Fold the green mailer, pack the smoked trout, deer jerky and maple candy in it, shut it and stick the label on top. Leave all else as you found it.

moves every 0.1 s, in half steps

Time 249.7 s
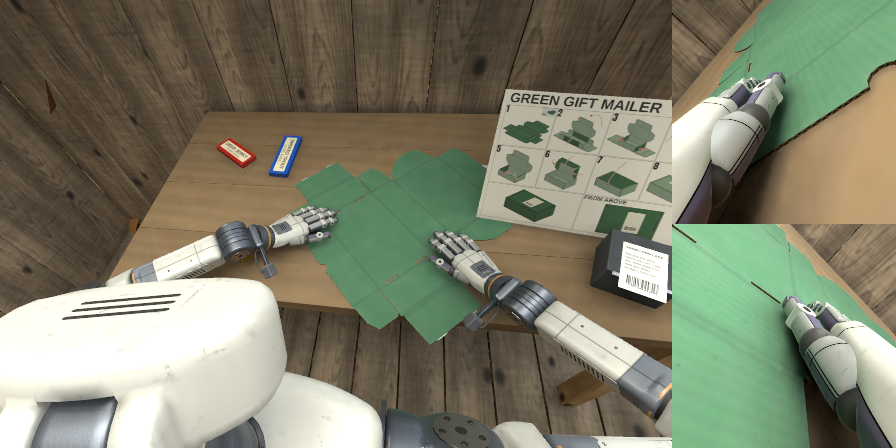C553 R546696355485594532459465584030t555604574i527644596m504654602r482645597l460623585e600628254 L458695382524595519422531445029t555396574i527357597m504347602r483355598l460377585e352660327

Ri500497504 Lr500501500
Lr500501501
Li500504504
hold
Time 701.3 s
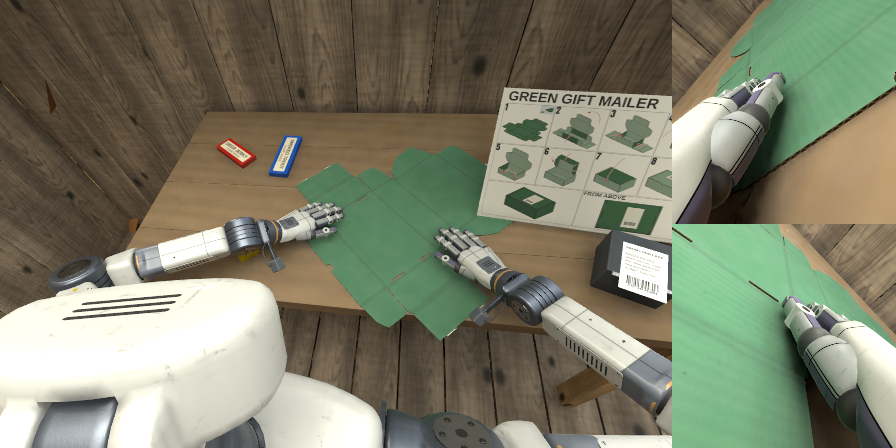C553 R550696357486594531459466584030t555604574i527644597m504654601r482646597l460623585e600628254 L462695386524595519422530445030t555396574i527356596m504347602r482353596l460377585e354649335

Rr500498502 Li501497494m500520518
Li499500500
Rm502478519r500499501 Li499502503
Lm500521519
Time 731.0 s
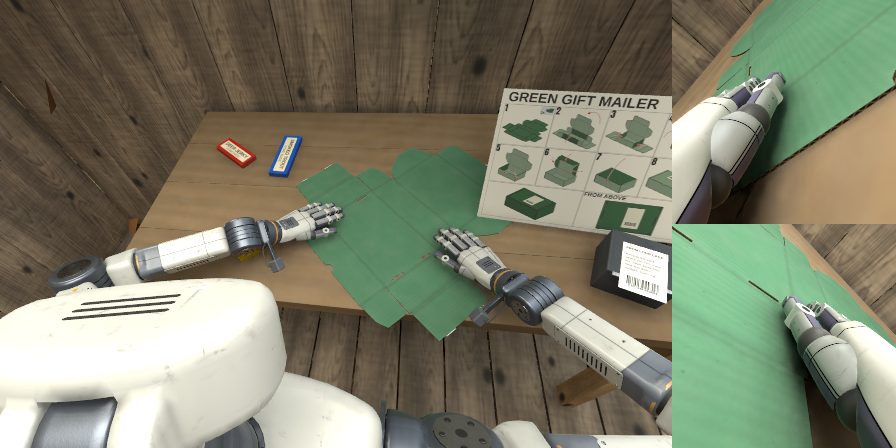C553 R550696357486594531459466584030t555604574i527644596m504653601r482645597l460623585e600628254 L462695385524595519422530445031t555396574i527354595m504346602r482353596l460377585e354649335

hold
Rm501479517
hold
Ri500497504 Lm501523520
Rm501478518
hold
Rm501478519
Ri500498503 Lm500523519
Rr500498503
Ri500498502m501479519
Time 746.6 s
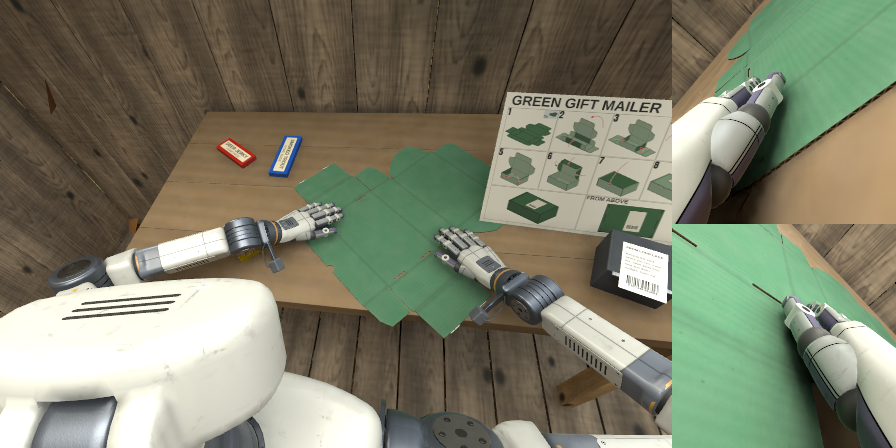C553 R550696357486594531459466585030t555604574i527644597m504653602r482645597l460623585e600628254 L462695385524595519422531445031t555396574i527354595m504346602r482353596l460377585e354649335

hold
hold
Ri500497504
hold
Ri500496504
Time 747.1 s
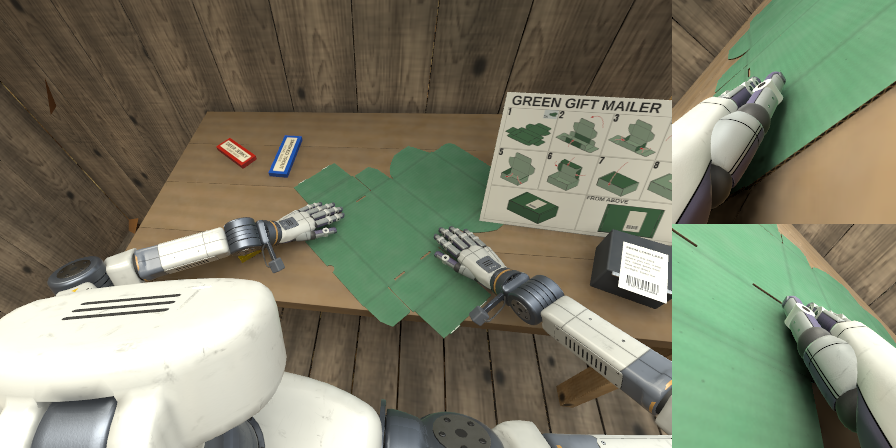C553 R550696357486594531459466585030t555604574i527644597m504654602r482645597l460623585e600628254 L462695385524595519422531445031t555396574i527354595m504346602r482353596l460377585e354649335

Ri499494506 Lm500523519
Ri499496504r501498502
Ri500499501
Ri500498502
Ri500498502
hold
Rr500498503
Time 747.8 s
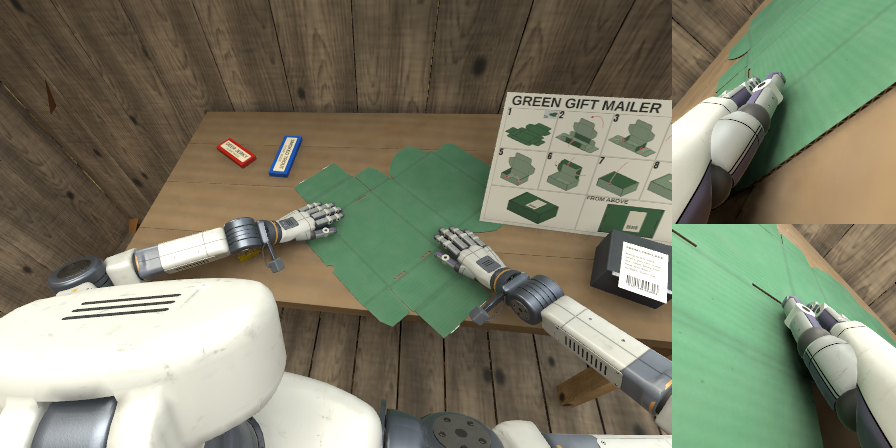C553 R550696357486594531459466585030t555604574i527644597m504653602r483645597l460623585e600628254 L462695385524595519422531445030t555396574i527354595m504347602r482353596l460377585e354649335

hold
Lm500522518
Rr500499502
Rr500499501
Rr500498502
Rr500497503
Rr500499501
Rr500499502
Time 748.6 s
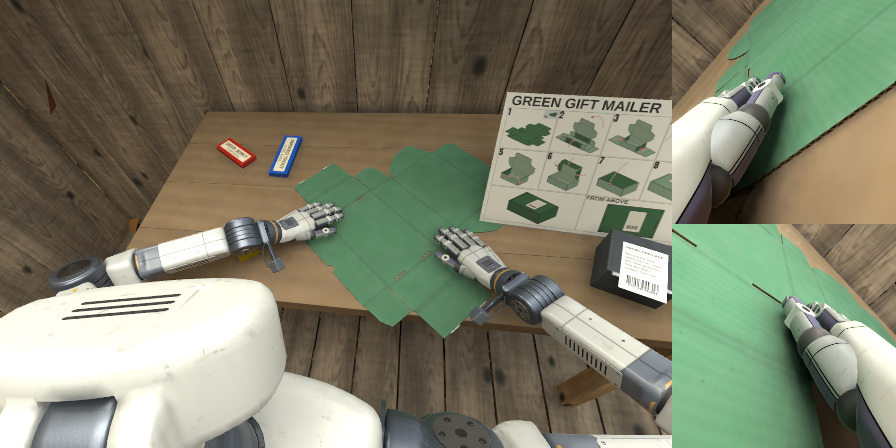C553 R550696357486594531459466585030t555604574i527644597m504653602r482645597l460623585e600628254 L462695385524595519422531445030t555396574i527354595m504347602r482353596l460377585e354649335

hold
Rr500499501
Rr500498502
Rr500499501
hold
Rr500499501
Rr500498501
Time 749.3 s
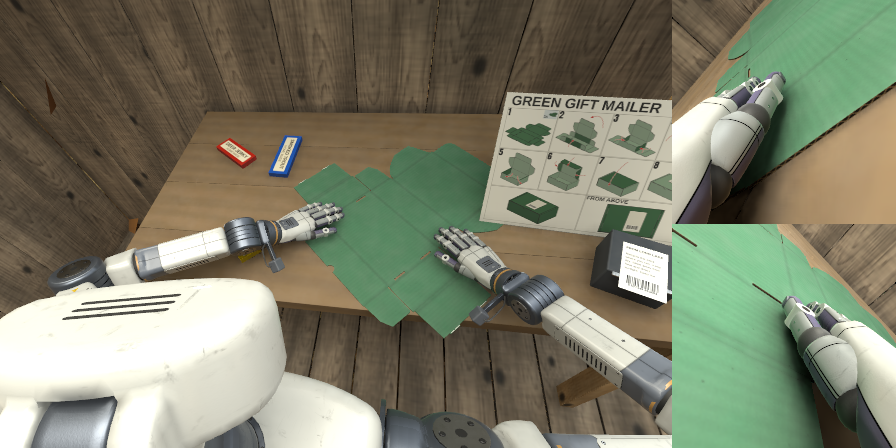C553 R550696357486594531459466585030t555604574i527644597m504654602r482645597l460623585e600628254 L462695385524595519422531445030t555396574i527354595m504347602r482353596l460377585e354649335

Rr500499501 Lm500521518
Rr500498501
Ri499497503r500498502
hold
Rr500497503
hold
Ri500497504
hold
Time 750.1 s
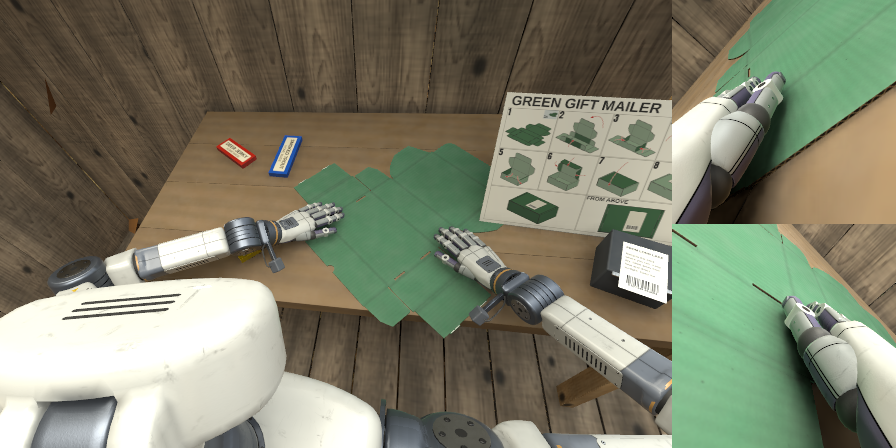C553 R550696357486594531459466585030t555604574i527643597m504653602r482644597l460623585e600628254 L462695385524595519422531445031t555396574i527354595m504347602r482353596l460377585e354649335

Rm502476520
Ri500497503
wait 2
Rr501498503
Rm503476520
Rr501498504
Rr500499502
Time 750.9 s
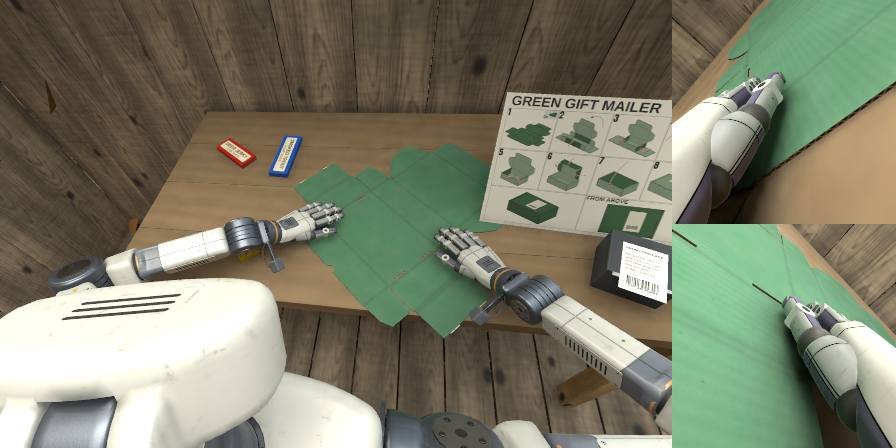C553 R550696357486594531459466585030t555604574i527643597m504653602r482645598l460623585e600628254 L462695385524595519422531445031t555396574i527354595m504347602r482353596l460377585e354649335

hold
hold
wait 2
Ri500498503m502477519r500499500
hold
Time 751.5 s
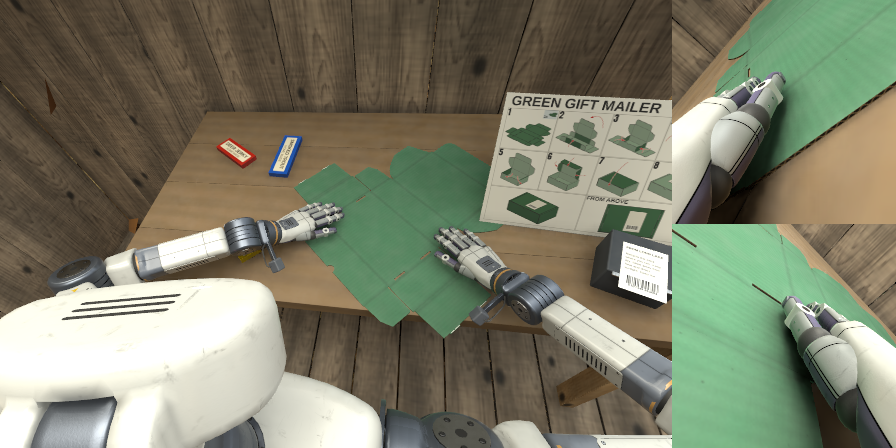C553 R550696357486594531459466585030t555604574i527643597m504653602r483644598l460623585e600628254 L462695385524595519422531445031t555396574i527354595m504347602r482353596l460377585e354649335

hold
Ri500497503r500500499
Ri500496504
Ri500497503r500500499
Ri500498502r500500499
Rr500500498
Ri500498502m503477518r500500498
Rr500501497
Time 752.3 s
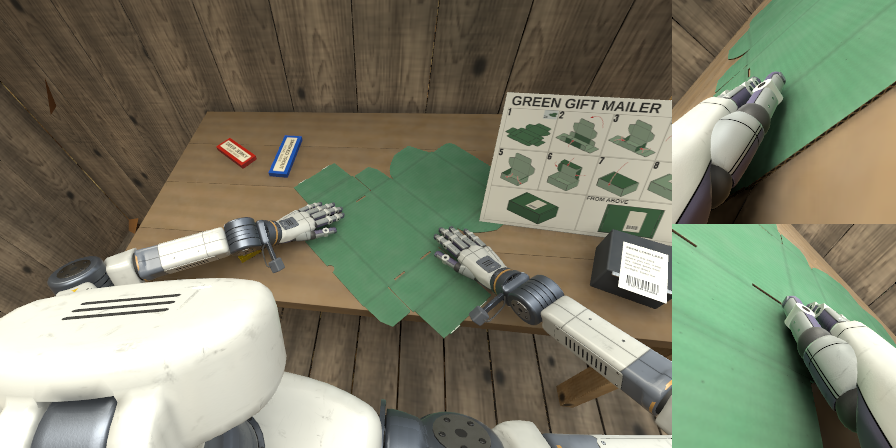C553 R550696357486594531459466585030t555604574i527643597m504653602r483644598l460623585e600628254 L462695385524595519422531445031t555396574i527354595m504347602r482353596l460377585e354649335

Rr500501496
Rr499502495
Rr499503494
Rm502477519r500500499
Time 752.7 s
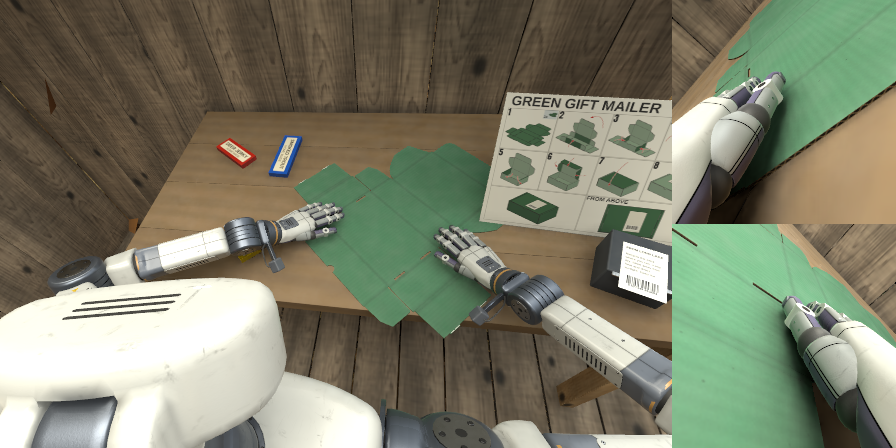C553 R550696357486594531459466585030t555604574i527644596m504654601r482647593l460623585e600628254 L462695385524595519422531445031t555396574i527354595m504347602r482353596l460377585e354649335

Rr500498503
hold
Rm502476520r500498504
hold
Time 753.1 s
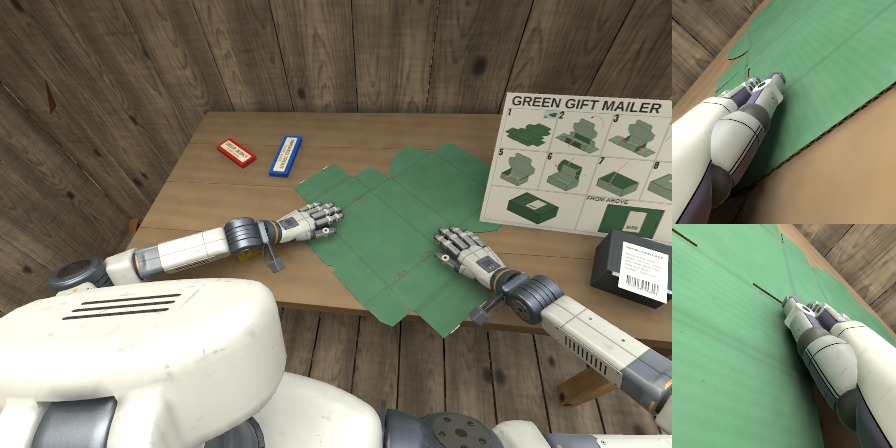C553 R550696357486594531459466585030t555604574i527644596m504654601r482645596l460623585e600628254 L462695385524595519422531445031t555396574i527354595m504347602r482353596l460377585e354649335

Rr501499502
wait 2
Ri500497504
hold
Rm503476521
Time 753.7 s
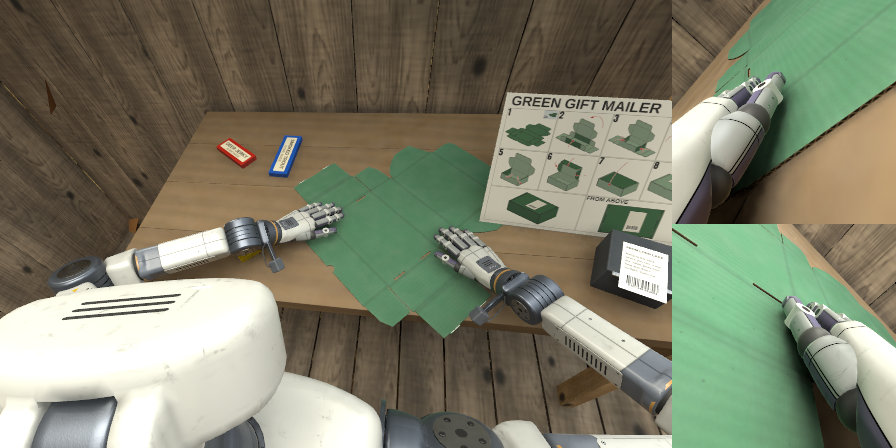C553 R550696357486594531459466585030t555604574i527644597m504654601r482645597l460623585e600628254 L462695385524595519422531445031t555396574i527354595m504347602r482353596l460377585e354649335

Ri500498502
hold
Rm502477520r500499502
Ri500496504
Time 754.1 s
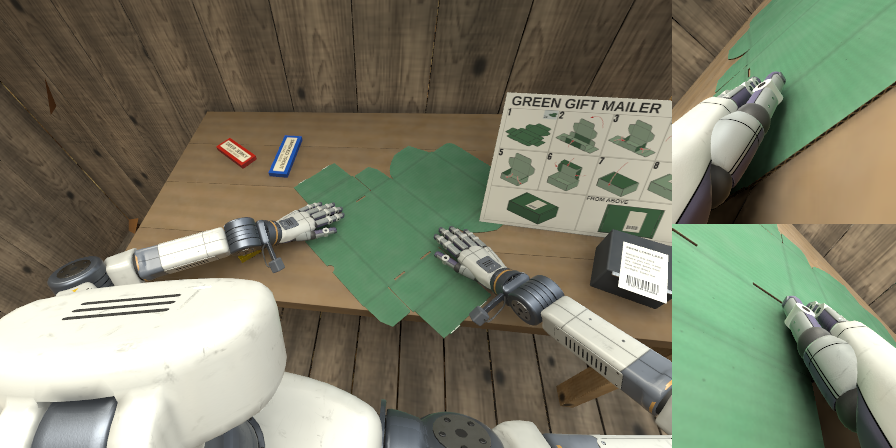C553 R550696357486594531459466585030t555604574i527644596m504654601r482646597l460623585e600628254 L462695385524595519422531445031t555396574i527354595m504347602r482353596l460377585e354649335

Rm502477520
Rm502478519r501496504
Rr501495505
Rm502478519r500497503
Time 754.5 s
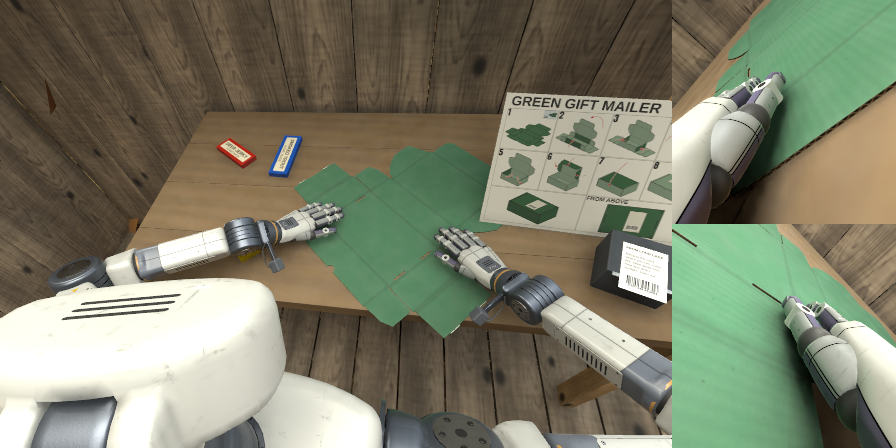C553 R550696357486594531459466585030t555604574i527643597m504654602r482645598l460623585e600628254 L462695385524595519422531445031t555396574i527354595m504347602r482353596l460377585e354649335

Rm502477519r500499501
hold
Rr500499501
hold
R500508496 L499530502
R502482497m502477518 L499534502
R497466508485508498500 L497534501
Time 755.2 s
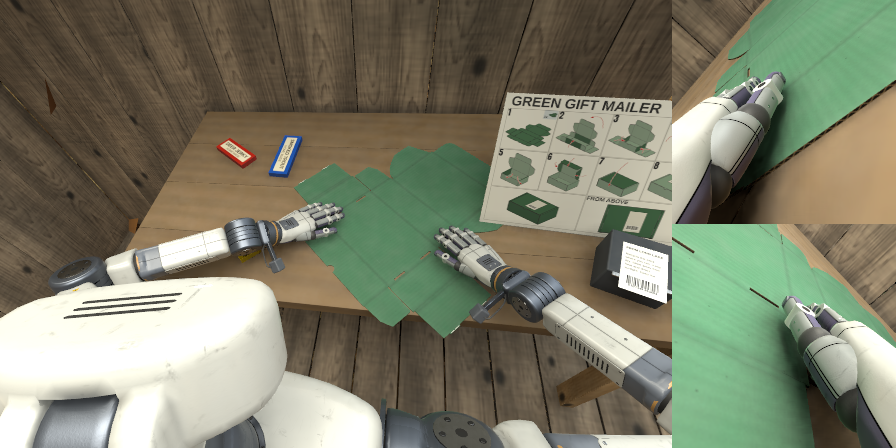C553 R550694357486594530459467585028t555604574i527641599m504651605r482644598l460623585e600627254 L462695386524595519422531445031t555396574i527354595m504346601r482353596l460377585e354649335

R492464521488518504500i500502498m502481514r500501499 Lm500523520
R487476536492526509500i500503497m500486509e499510528
R485490547494532513500m499499501 Li500501501
R482498552496536514500m498506496 L497530501
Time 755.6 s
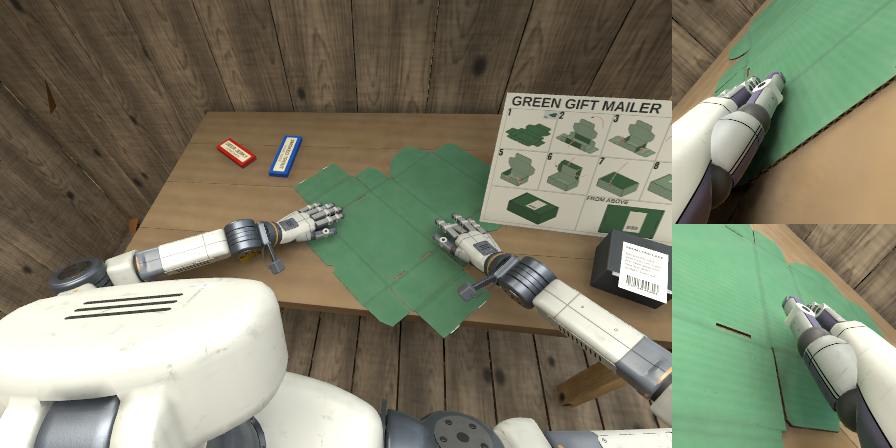C553 R547687363486595527476470592018t555604574i527643597m507631620r482645597l460623585e600629258 L462696386525595520422532445031t555396574i527354595m504345600r482353596l460377585e354650334

R480502554498538515500m498515489 Lm500524521
R482500552498536515500m498517486 Li500502502r500501502
R482502552498536515500 Li500503502m500525521
R482502552498536515500m500507493 Li500503503r500501501
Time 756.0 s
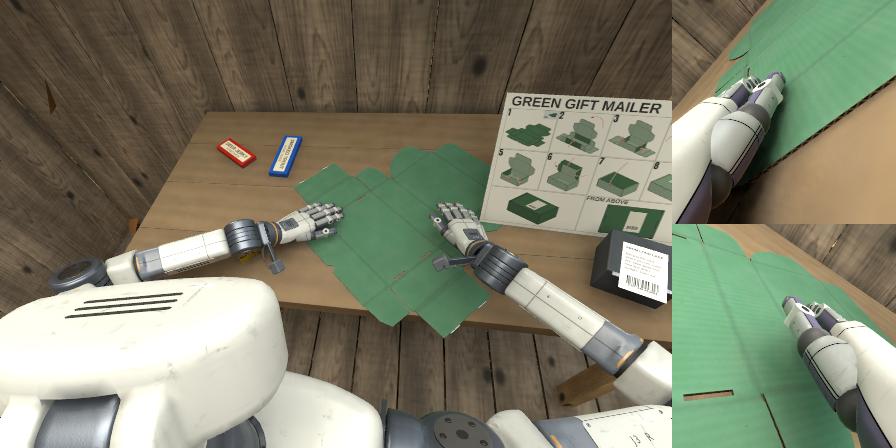C553 R544687372483594529501471596027t555604574i527643597m505648607r482645597l460623585e598638268 L462696386525595520422532445031t555396574i527355595m504345601r482354596l460377585e354650334

R484504549498534515500m500504496 Li500503503m500525521r500500499
R499506532498526511500 Li500503503m500525521
R519512512499514506500m500501499 Li500503503r500502502
R526510500501506503500 Li500503504m500526521r500501502
